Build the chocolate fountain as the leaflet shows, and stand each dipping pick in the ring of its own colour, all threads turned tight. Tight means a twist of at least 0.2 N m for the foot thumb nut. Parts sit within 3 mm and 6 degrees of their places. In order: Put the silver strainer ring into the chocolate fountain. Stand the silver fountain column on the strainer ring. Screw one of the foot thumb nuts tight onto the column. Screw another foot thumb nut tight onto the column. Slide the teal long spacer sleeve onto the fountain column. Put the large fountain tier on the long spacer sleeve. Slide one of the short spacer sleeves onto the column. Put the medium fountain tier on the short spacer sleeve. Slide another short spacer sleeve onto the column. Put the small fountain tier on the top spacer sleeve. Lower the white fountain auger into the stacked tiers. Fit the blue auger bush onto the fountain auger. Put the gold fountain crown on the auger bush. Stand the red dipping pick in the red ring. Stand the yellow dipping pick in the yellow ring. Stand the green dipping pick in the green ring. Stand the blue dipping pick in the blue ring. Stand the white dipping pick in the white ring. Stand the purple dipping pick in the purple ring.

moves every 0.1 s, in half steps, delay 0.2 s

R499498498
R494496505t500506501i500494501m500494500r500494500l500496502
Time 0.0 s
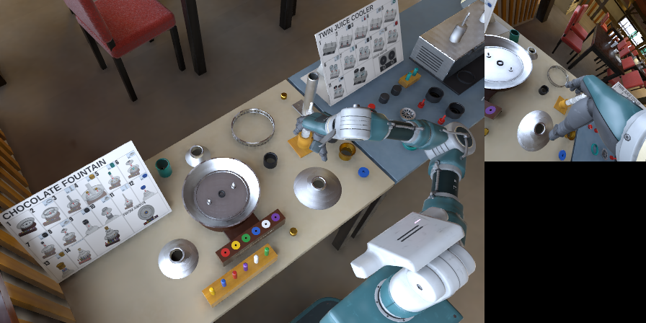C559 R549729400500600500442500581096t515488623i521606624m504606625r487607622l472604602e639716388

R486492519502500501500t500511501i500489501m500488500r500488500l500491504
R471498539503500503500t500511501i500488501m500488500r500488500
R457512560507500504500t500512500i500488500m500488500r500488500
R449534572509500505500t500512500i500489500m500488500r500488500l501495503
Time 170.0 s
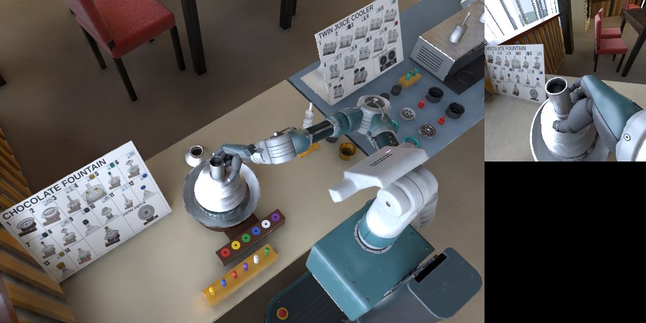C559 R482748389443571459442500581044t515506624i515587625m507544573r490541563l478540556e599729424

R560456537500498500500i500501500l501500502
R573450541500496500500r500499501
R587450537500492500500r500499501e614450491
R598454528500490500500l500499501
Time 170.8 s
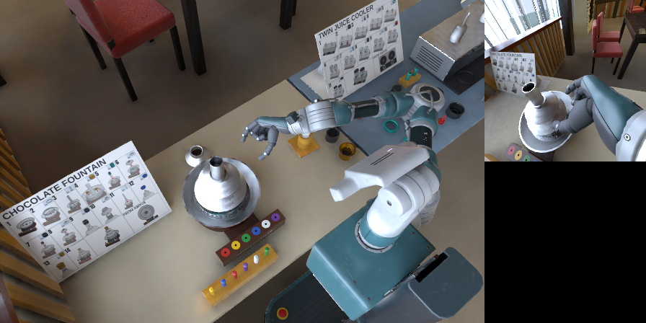C559 R510733401445571456437499577045t515506624i515588625m507544574r490540566l478539560e632716421

R607482526500482500500
R607488533500480500500
R605494540498478499500
R601498545498478499500
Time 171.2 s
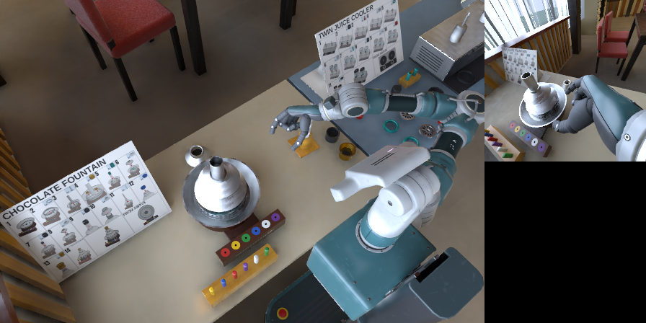C559 R533728406451571449428500569045t515506624i515588625m507544574r490540566l478539560e656710408

R599504553500478500500
R595512560500478500500
R586522568501478498500
R578532574501478498500
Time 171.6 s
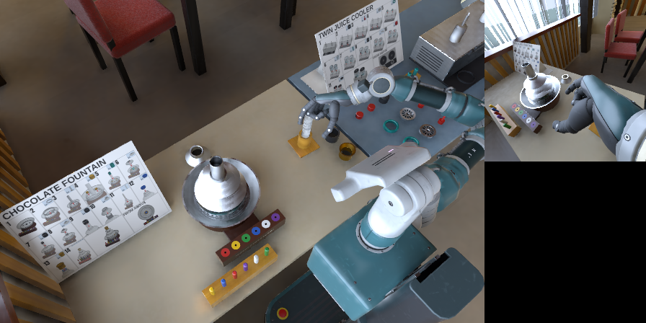C559 R557728416460571442418499557045t515506624i515588625m507544574r490540566l478539560e670704393

R567542577500476500500
R558554578500478500500
R548566575501478498500
R539576572501480498500
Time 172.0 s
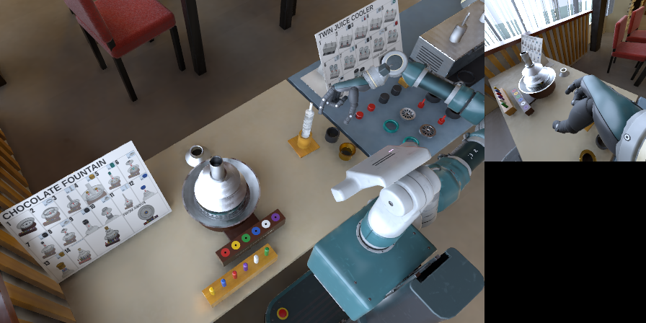C559 R572733430468571437411499545045t515506624i515588625m507544574r490540566l478539560e669705394

R529586563501480498500
R522594557501482498500e443534551
R515600546501482498500e440538545
R510604536501484498500e437542543
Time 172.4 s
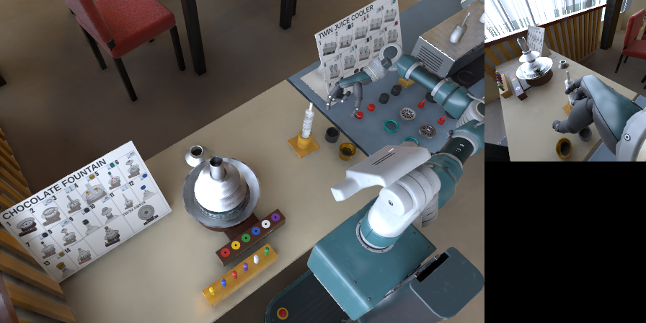C559 R581749445477570433405500532045t515506624i515588625m507544574r490540566l478539560e660712404

R506606523501486498500
R504596516502490499500
R502580507502492499500
R500560500500494500500
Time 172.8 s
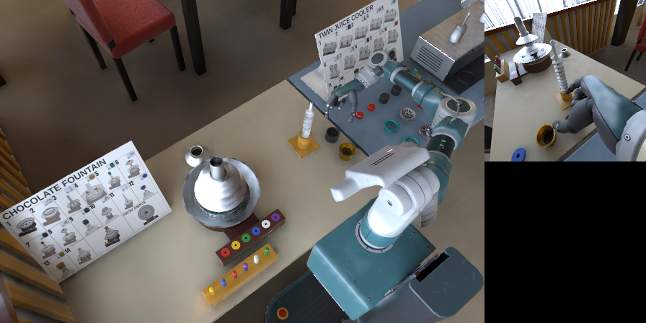C559 R584770454485570430402500521045t515506624i515588625m507544574r490540566l478539560e648720412

R499536498500496500500
R499514498
hold
hold
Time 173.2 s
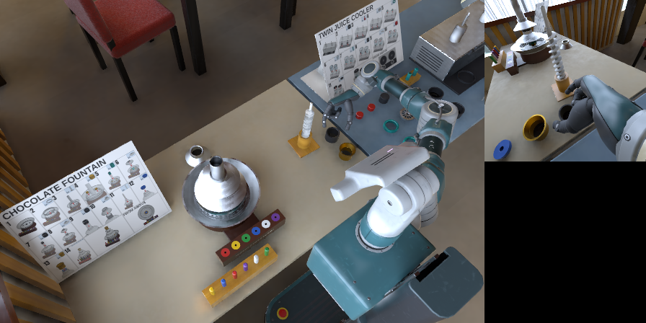C559 R584784455488570430401500516045t515506624i515588625m507544574r490540566l478539560e641726415

R496512501502500499500
R495526503
R495540503502500501500
R498544499t500502500i500496500
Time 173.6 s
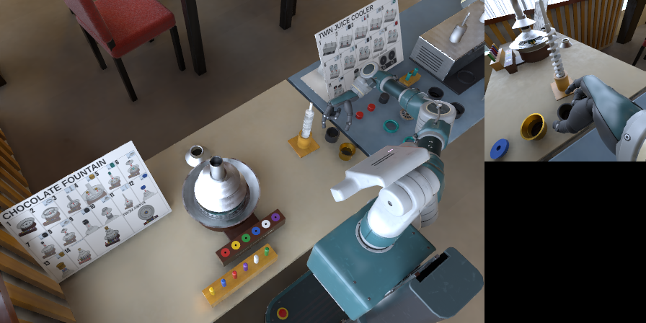C559 R583787456489571430401500516045t515506624i515588625m507544574r490540566l478539560e640728415

R499542498t500508500i500491500
R501532496t500512500i500487500
R499518496t500511500i500489500
Rt500508500i500495500
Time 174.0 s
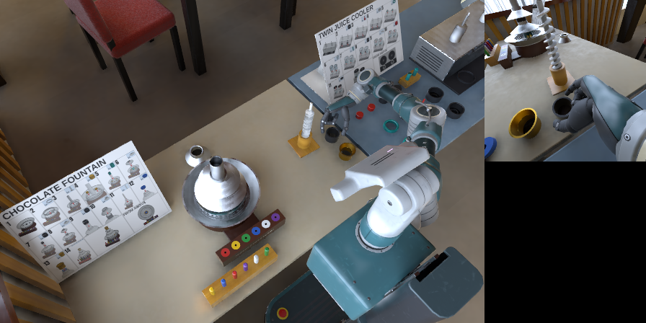C559 R583794456488571430401500516038t515510624i515582625m507544574r490540566l478539560e636731416

R499500498t500501500
Rt500507499i501491499m500500498r500500498l501501498
Rt500513498i502484497m500500497r500500497
Rt500516497i502483497m500500497l501501497
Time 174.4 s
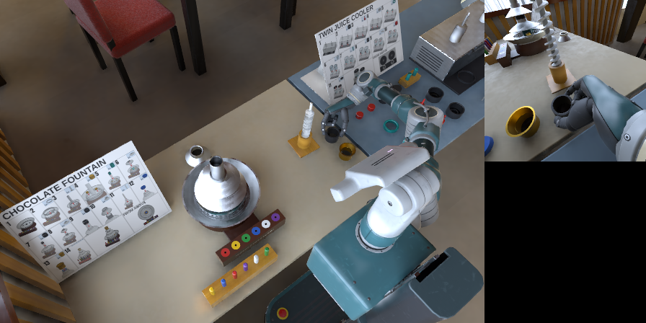C559 R583796456488571430401500516030t516515625i515577625m507544574r490540566l478539559e635733416

Rt500518497i502482497m500500497r500500497
Rm500500497r500500497l501500498
R501496496m500500497l500500498
R499482496m500500497r500500497l500500498
R499462496
